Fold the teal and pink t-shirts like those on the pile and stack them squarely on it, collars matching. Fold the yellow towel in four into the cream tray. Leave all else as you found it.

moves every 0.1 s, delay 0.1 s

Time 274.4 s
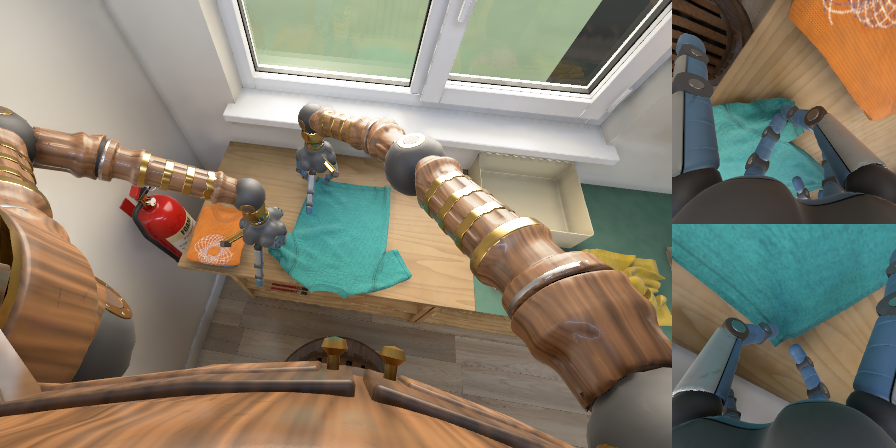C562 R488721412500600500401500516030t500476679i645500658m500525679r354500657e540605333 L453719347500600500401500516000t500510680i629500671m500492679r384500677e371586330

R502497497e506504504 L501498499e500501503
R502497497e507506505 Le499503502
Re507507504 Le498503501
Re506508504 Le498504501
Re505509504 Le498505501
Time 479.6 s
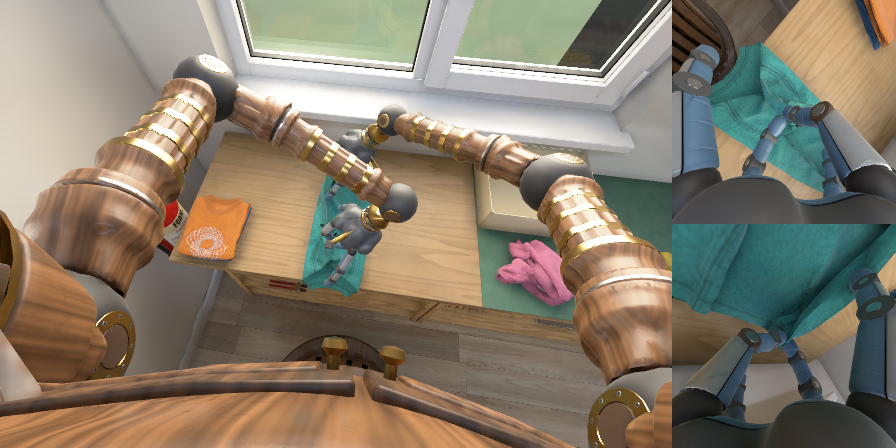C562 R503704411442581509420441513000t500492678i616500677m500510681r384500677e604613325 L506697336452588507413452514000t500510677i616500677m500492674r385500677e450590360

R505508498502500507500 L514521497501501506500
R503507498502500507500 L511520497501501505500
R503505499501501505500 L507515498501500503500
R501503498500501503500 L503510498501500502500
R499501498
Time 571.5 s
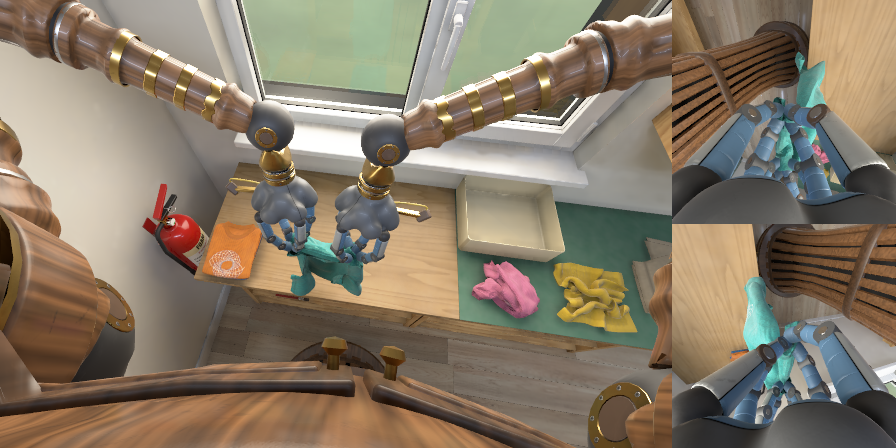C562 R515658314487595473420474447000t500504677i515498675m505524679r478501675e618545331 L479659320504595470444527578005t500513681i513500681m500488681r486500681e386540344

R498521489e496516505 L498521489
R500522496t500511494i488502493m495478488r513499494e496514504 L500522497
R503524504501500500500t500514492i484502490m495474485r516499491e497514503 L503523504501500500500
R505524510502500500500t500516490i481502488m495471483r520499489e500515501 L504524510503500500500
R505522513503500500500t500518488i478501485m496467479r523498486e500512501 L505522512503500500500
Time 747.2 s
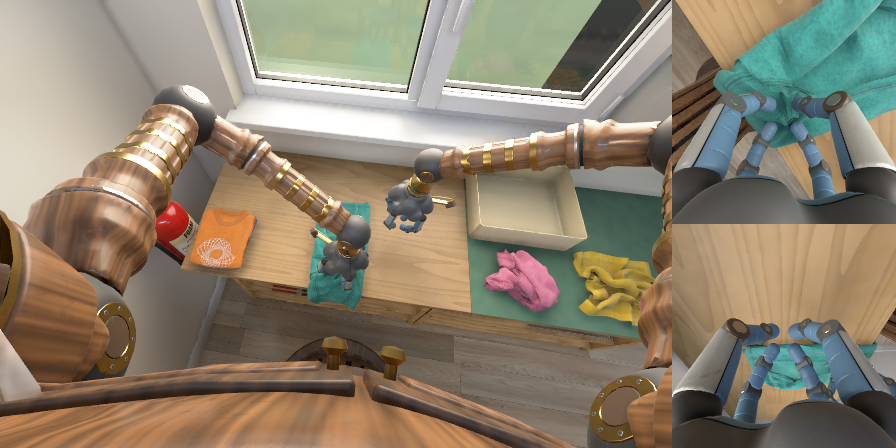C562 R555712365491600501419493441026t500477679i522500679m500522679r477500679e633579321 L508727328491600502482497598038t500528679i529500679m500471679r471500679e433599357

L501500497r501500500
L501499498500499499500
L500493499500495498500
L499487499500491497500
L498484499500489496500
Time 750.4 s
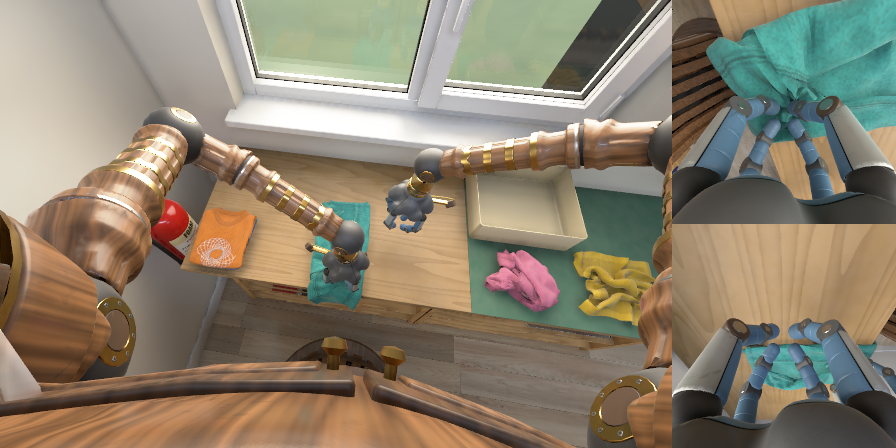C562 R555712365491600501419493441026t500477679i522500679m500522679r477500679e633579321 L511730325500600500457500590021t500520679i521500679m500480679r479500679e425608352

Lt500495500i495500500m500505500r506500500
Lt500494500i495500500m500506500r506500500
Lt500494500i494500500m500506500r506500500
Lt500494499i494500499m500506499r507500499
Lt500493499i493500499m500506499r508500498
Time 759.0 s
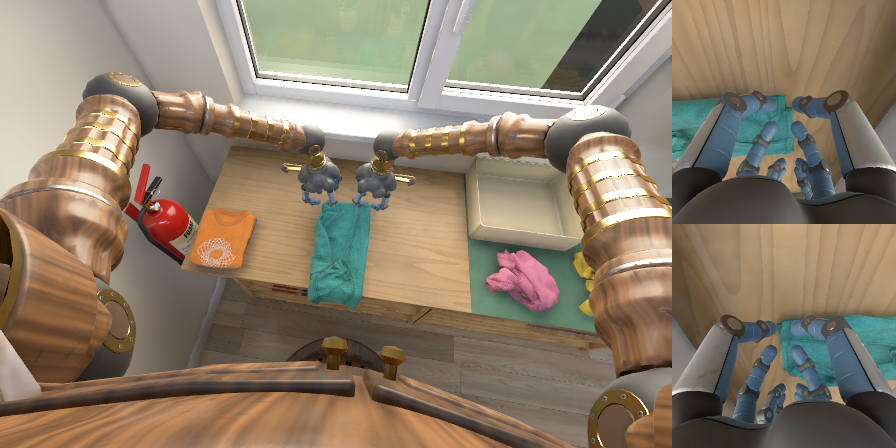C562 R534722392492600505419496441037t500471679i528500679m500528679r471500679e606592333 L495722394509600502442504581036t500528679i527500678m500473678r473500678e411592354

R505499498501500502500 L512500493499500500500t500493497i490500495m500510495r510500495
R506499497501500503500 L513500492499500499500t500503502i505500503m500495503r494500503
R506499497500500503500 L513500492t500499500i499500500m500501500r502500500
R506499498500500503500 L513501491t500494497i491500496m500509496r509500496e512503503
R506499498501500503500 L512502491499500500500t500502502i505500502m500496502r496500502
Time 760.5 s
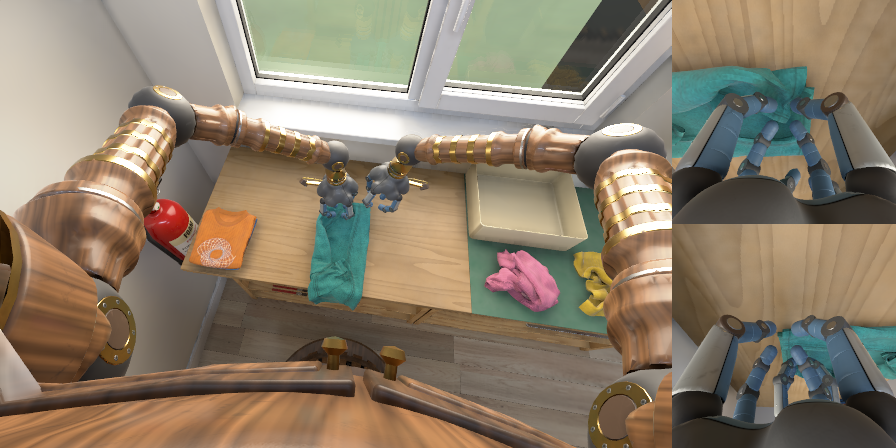C562 R540722390480598507420488441037t500471679i528500679m500528679r471500679e618594327 L507731386506600499442504581034t500527679i527500679m500474679r474500679e424599355

R500499499
hold
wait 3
R499499499
hold
hold
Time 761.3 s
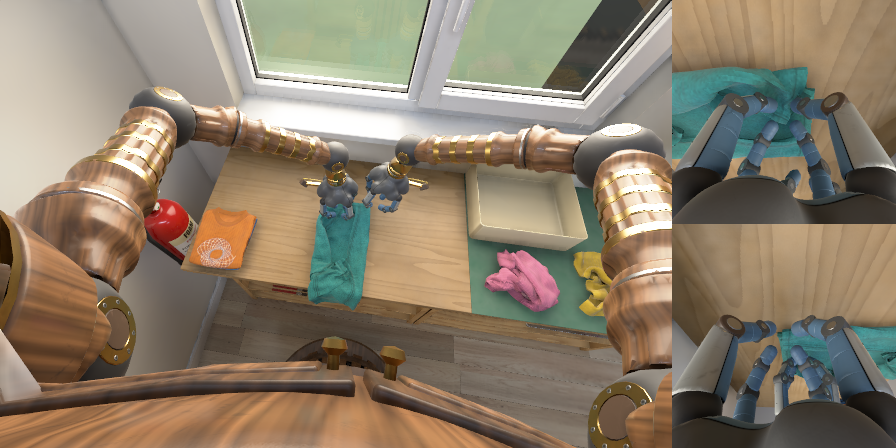C562 R540722391480598507420488441037t500471679i528500679m500528679r471500679e618594327 L507731386506600500442504581034t500527679i527500679m500474679r474500679e424599355

hold
Lt500494500i495500500m500505500r505500500
hold
Lt500494500i494500500m500506500r505500500
Lt500494500i494500500m500506500r505500500
Lt500494500i494500500m500506500r505500500
Lt500494499i494500499m500506499r505500499
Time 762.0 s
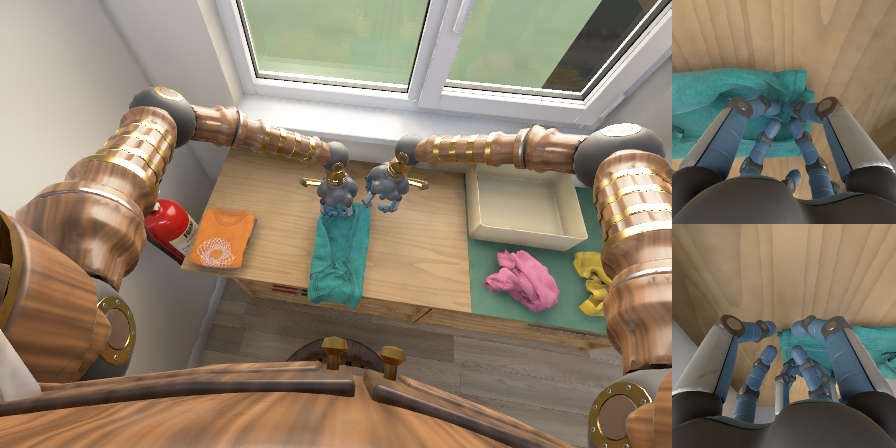C562 R540722391480598507420488441037t500471679i528500679m500528679r471500679e618594327 L507731386506600500442504581020t500519679i521500679m500480679r479500679e424599355

Lt500494499i493500499m500507499r506500499
Lt500494500i494500500m500506500r505500500
Lt500495500i494500500m500506500
Lt500493499i492500499m501507499r505500500
Lt500497498i496500498m501509499r506500499
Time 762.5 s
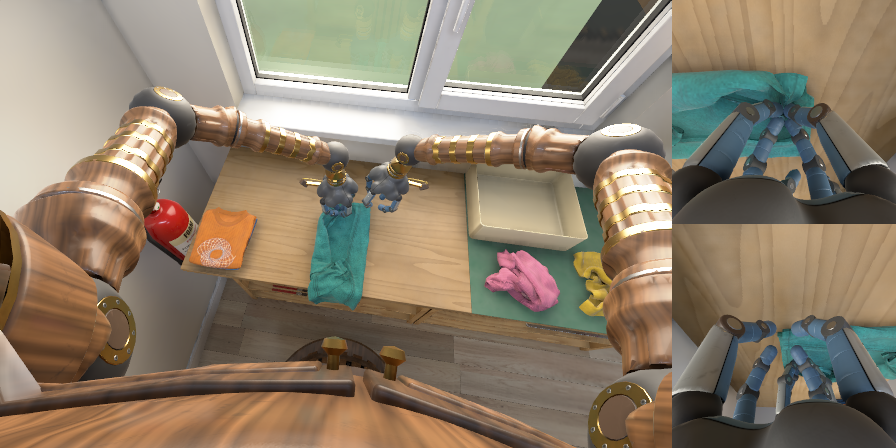C562 R540722391480598507420488441037t500471679i528500679m500528679r471500679e618594327 L507731386506600500442504581007t500513681i515500681m499486681r485500680e424599355

Lm501511500r507500499
Lm500505497r509500499
Lr510499500
L500500499m500503496r510499499
Lt500488493i482501490m500521490r518499487
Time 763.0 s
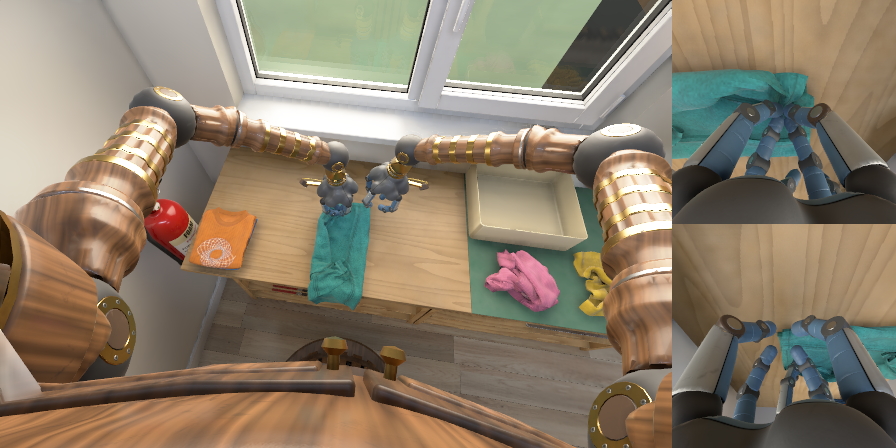C562 R540722391480598507420488441037t500471679i528500679m500528679r471500679e618594327 L507731386506600500442504581004t500513680i515499681m500489682r490501683e424599355

Lt500479486i469501479m500535479r531500474
Lt500472481i459501469m500545469r540499464
Lm499543468r540499467
L500500499r539499468
hold
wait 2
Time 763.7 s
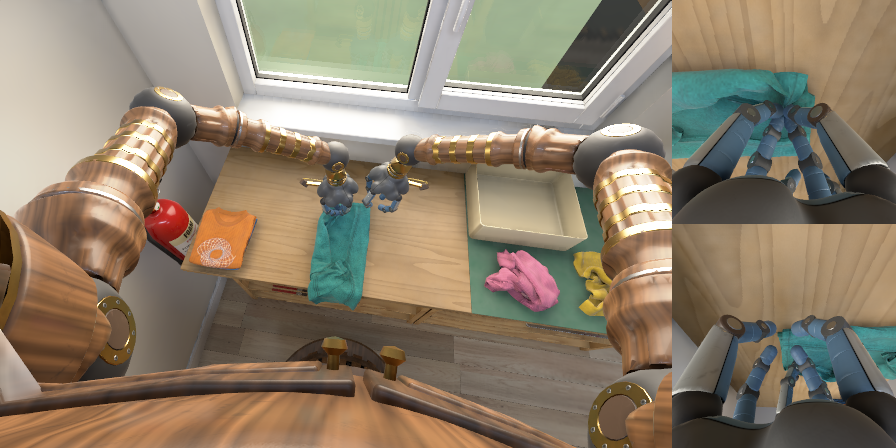C562 R540722391480598507420488441037t500471679i528500679m500528679r471500679e618594327 L507731386506600500442504581000t500512679i513500680m501492682r491501680e424599355

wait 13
L499497499500499500500e504498502
L499493500500498500500
L500490502500496499500
L500489504499494499500
L501490508499491499500
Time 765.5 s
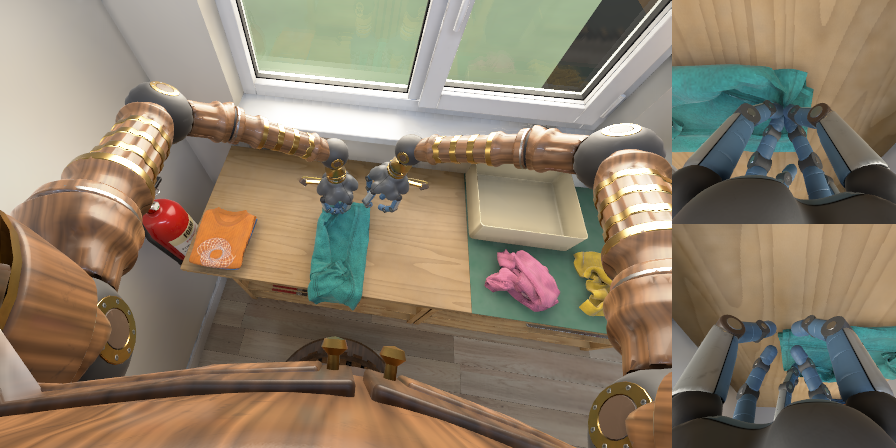C562 R540722391480598507420488441037t500471679i528500679m500528679r471500679e618594327 L507728387507600499438505578000t500512679i513499680m501492682r491501680e423597355

L502493511499488500500
L502497510499489500500
L503499507500492500500
L502499503
hold
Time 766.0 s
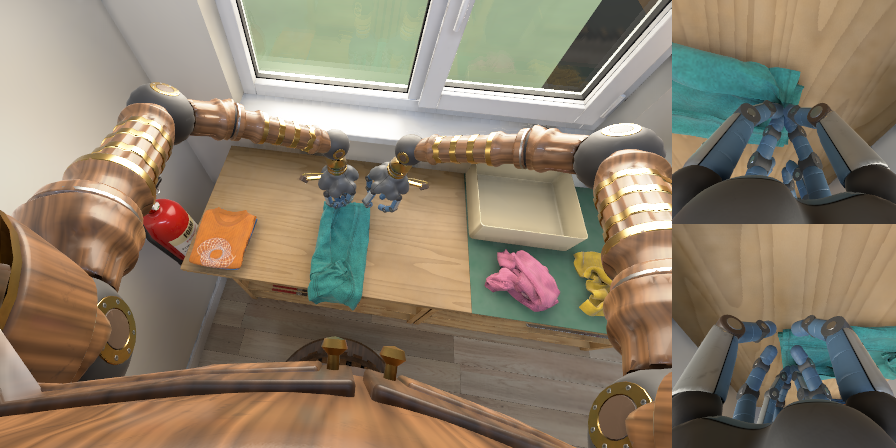C562 R540722391480598507420488441037t500471679i528500679m500528679r471500679e618594327 L509725392507600499425506566000t500512679i513499680m501492682r491501680e424597355

hold
hold
hold
L499499499
hold
hold
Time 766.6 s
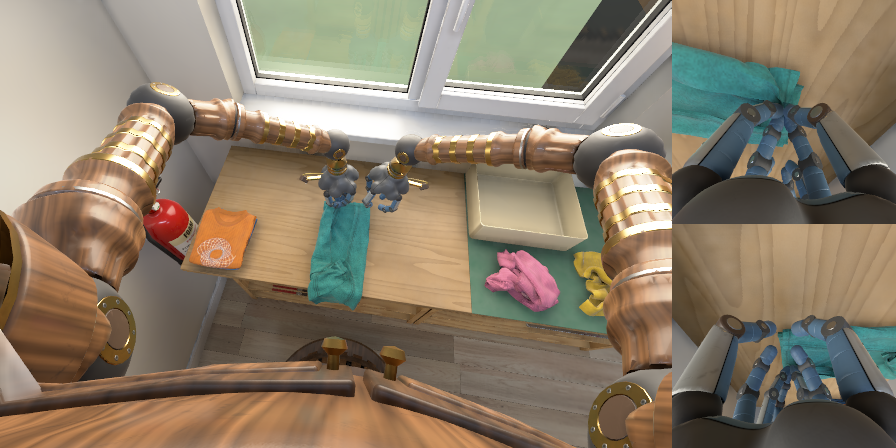C562 R540722391480598507420488441037t500471679i528500679m500528679r471500679e618594327 L508725392507600499425506566000t500512679i513499680m501492682r491501680e424597355

hold
L499502502500499500500
L499505505500498500500
L499506507500497500500
L499505507
L499503504500499500500
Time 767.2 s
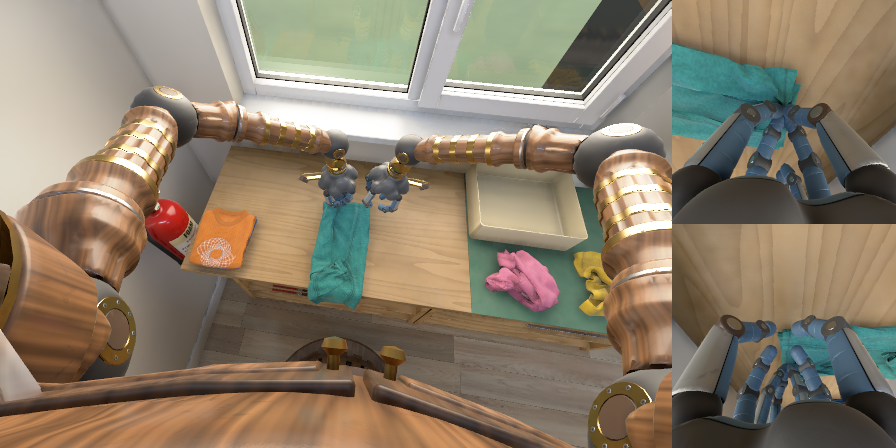C562 R540722391480598507420488441037t500471679i528500679m500528679r471500679e618594327 L508728395507600499423506564000t500511679i513499680m501492682r491501680e425600355

hold
hold
hold
Lt500474482i462501471m499541468r537499470
L500500499t500485488i475501481m499525482r522499483
L500501499t500504497i499501494m499499493r498499494e507501501
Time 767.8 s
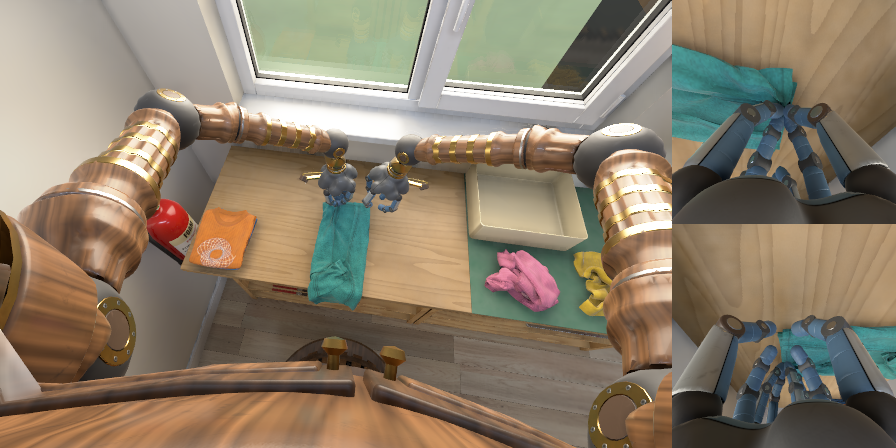C562 R540722391480598507420488441037t500471679i528500679m500528679r471500679e618594327 L508728395507600499423506563000t500512679i513499680m501492682r491501680e426600355

L500501499t500518502i514501499m499482498r479499501
L500500499t500516501i517501501m499479499r477499501
Lt500512501i515500502m499481501r483499501
Lt500503500i506500501m500491501r494500500
Lm500497501r500499500
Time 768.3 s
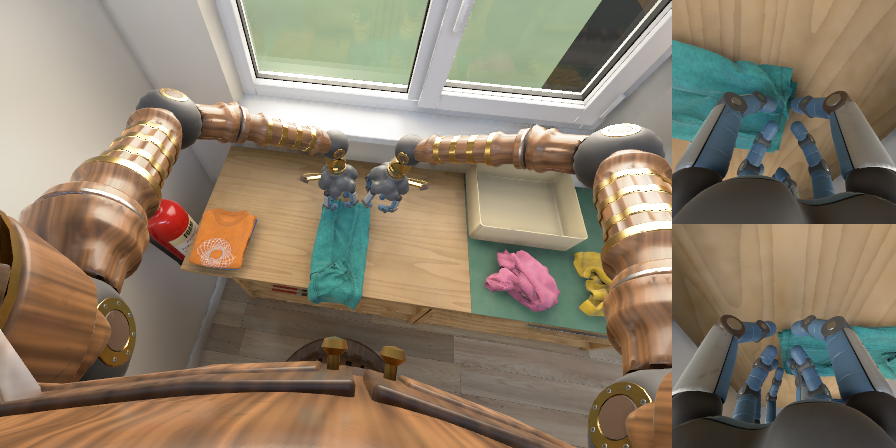C562 R540722391480598507420488441037t500471679i528500679m500528679r471500679e618594327 L508729395507600499423506563039t500529679i529500679m500471678r470500679e426600355

Lr501500500
hold
R499499498 L499495499500501500500
R499499498500500499500 L499490499500502500500
R498499499 L498485499501503500500t500500499
R496499499500500498500 L497482499501504500500
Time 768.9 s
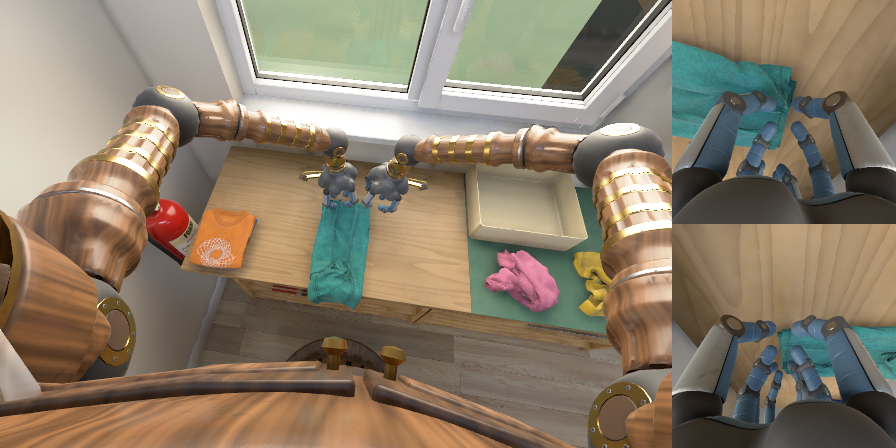C562 R539722390481598507420488441037t500471679i528500679m500528679r471500679e617594327 L507726395507600499425506566039t500529679i529500679m500471679r471500679e425598355

R495499499500500497500 L495487499500505500500
R494499499499500497500 L494493499500506499500
R494499499499500496500e484498509 L490497499502507499500
R492499500500500496500e483497509 L487499498502508499500
R490499501500500496500e482499508 L484499496502509499500
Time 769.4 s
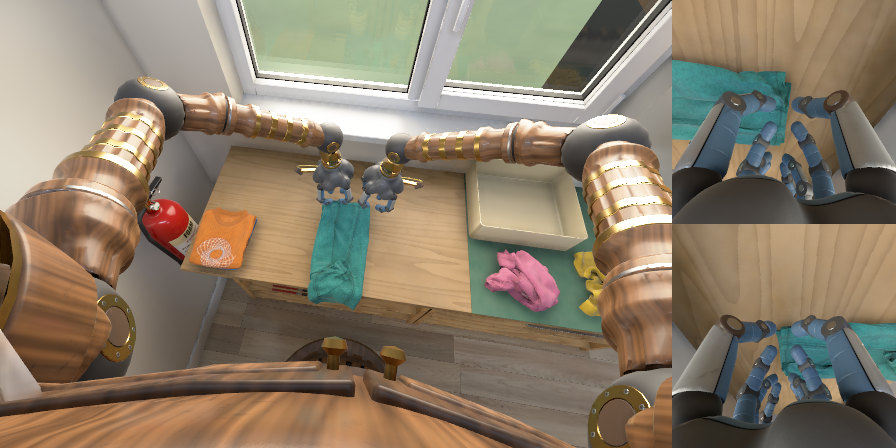C562 R537722390486599506419492441037t500471679i528500679m500528679r471500679e612593330 L504722395508600501432505574039t500529678i529500679m500471679r471500679e420595355

R491499500499500496500 L481499497502508499500
R492499499499500497500 L484499497502506499500e490497498
R494499499500500498500 L489499497501504500500
R497500499 L495499497
L499499499500501500500
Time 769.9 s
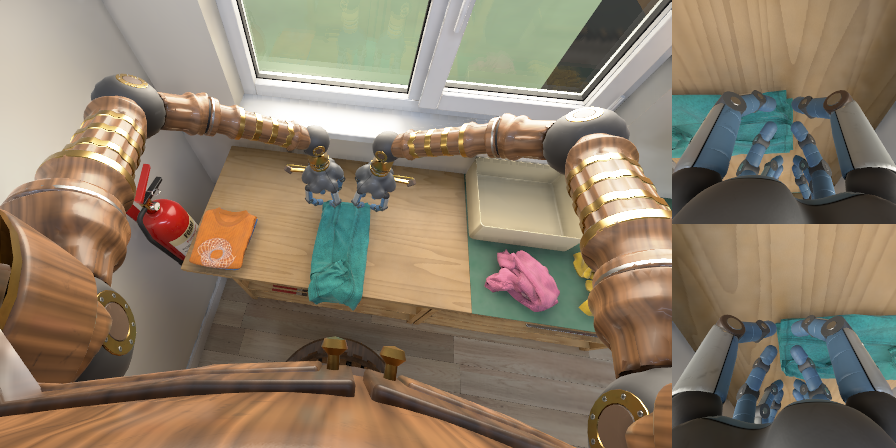C562 R533723391492600505419496441037t500471679i528500679m500528679r471500679e605592334 L496722394509600502442504581039t500529678i529500679m500471679r471500679e413592354

hold
hold
hold
hold
R500502499 L499502499
R500505499500500499500 L499506500500500501500
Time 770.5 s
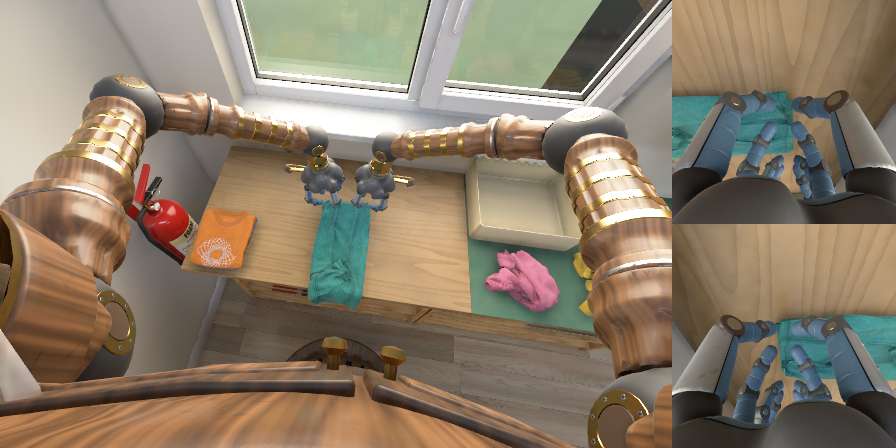C562 R533723391492600505419496441037t500471679i528500679m500528679r471500679e605592333 L496722394510600502442504581039t500529678i529500679m500471679r471500679e413592354

R500510499 L499510501
R500513499500500499500 L499513501501500501500
R500514498499500498500 L499515500500500502500
R500514498499500497500 L500514499500500503500
R501511499499500498500 L501510499500500503500
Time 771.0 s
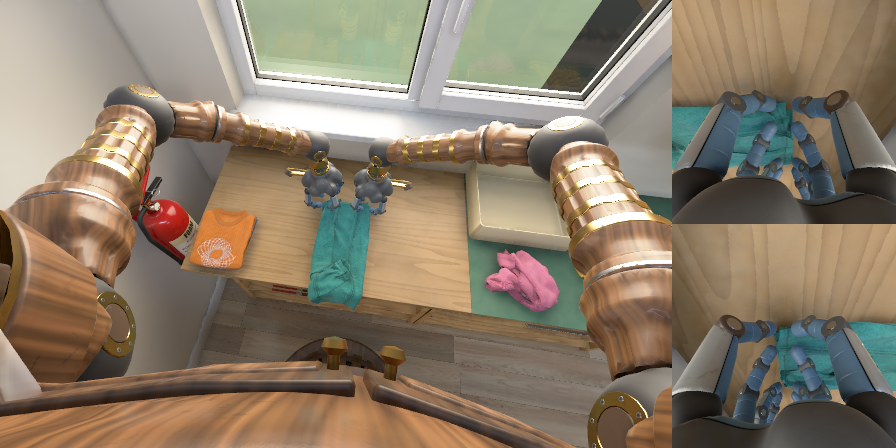C562 R533730391495600503419498442037t500471679i528500679m500528679r471500679e600598333 L495730395506600502442502581039t500529678i529500679m500471679r471500679e417598353

R500507499499500499500 L501507498500500503500
R500503499500500499500
hold
Rm499502501 L499500499500500500500
hold
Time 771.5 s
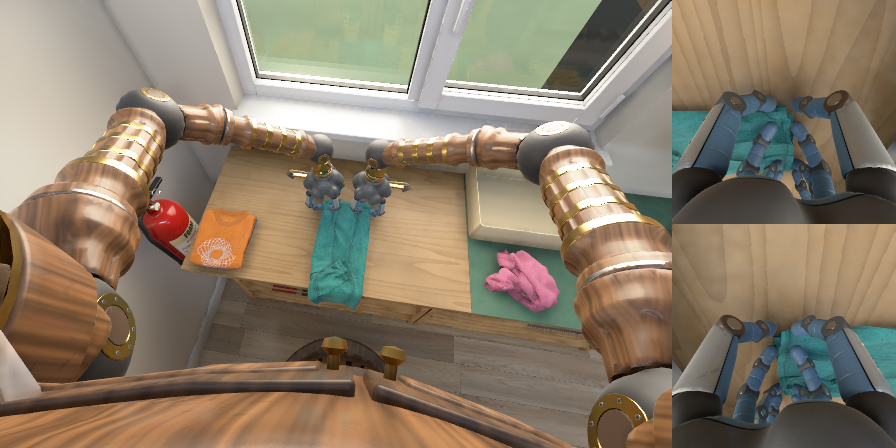C562 R532732391496600502419498441037t500471679i528500679m500527678r471500679e598599334 L495732395504600502442501581038t500529678i529500679m500472679r471500679e419599354

Rm500502502 L500500500
hold
Rt500505500i496500500m500497501r505500500 Lt500496500i495500500m501505500r505500500
R501501498m500496501 L501501498m500505500
Rt500505500i495500500m500496500r505500500e495500502 Lt500496500i495500500m500505500r505500500
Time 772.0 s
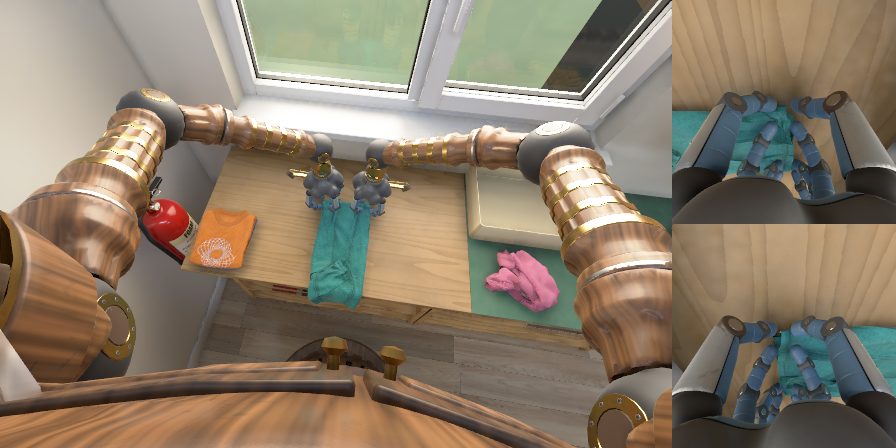C562 R532732391496600502419498441031t500475679i526500679m500525679r475500679e598599334 L495732395504600501442501581032t500526679i526500679m500475679r474500679e419599354

R501502499t500505500i495500500m500496500r505500500 Lt500496500i495500500m500504500r505500500
R500501499t500505500i495500500m500496500r505500500 L500500499t500496500i495500500m500504500r505500500
R500501498t500505500i495500500m500501501r505500500 Lt500496501i495500500m500504501r506500500
Rt500505500i495500500r506500500 L501500498t500496500i494500499m500504500r506500499
R500501498t500505500i494500500r506500500 Lt500495500i494500499m500502500r506500499
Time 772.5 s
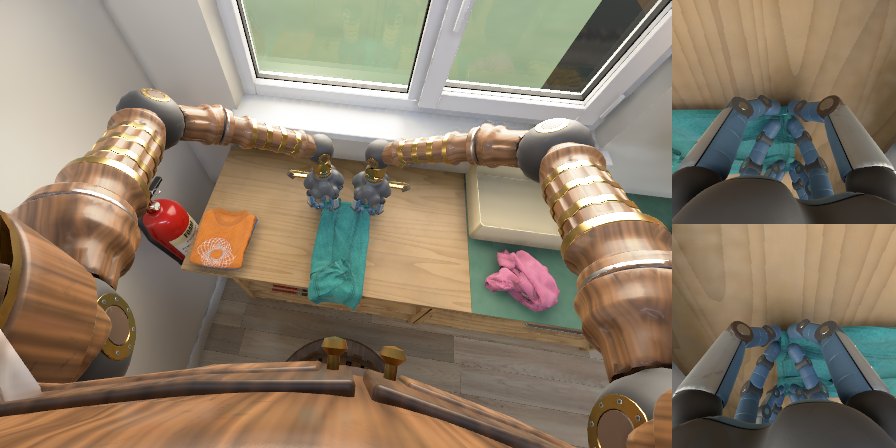C562 R532732391496600502419498441020t500482679i520500680m500522678r481500680e598598334 L496732395504600501442501581021t500520679i519500679m500480679r481500679e419599354

Rt500506499i494500499r506500499 Lt500494500i494500500m500499500r506500500
R499501498t500506500i493500499r507500499 L501501498t500495500i495500500r505500500
Rt500505500i493500499r507500499 Lt500494500i494500500r506500500
R499501497t500506499i493500499r507500499 Lt500494499i494500499r507500499e505500501
R499502497t500503498i496500498m500501500r504500498 L501501498t500494499i493500499r507500499
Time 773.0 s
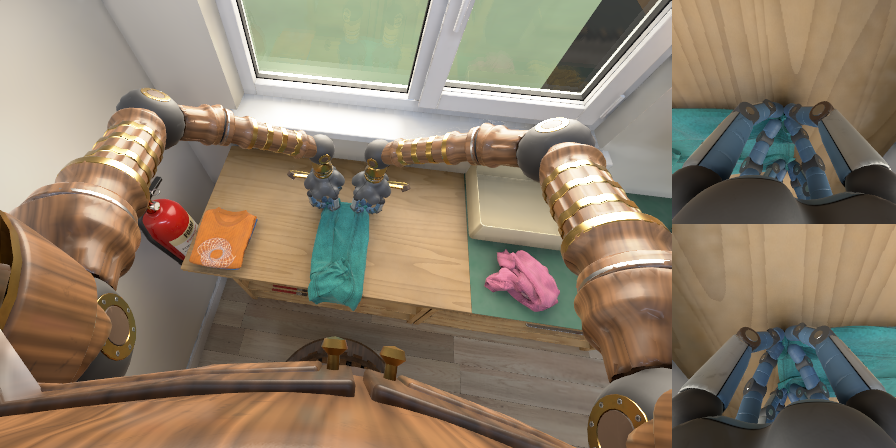C562 R532732391497600503419499442016t500487681i516500681m500523679r486501681e598598335 L496732395504600501442501581013t500513680i514500680m500480679r488500680e419598354

Rt500513492i482500489m500486493r518499489 L501501497t500493499i492500498r508500500
R499502497t500523486i468500479m500472484r532499478 Lt500496499i497501498r508500500
Rt500529481i460499470m500465477r540499470 Lt500492495i487501493m500509496r511500493
Rm500471480 Lt500481489i472501483m500523488r525500482
Lt500473482i461502472m500535478r537501470
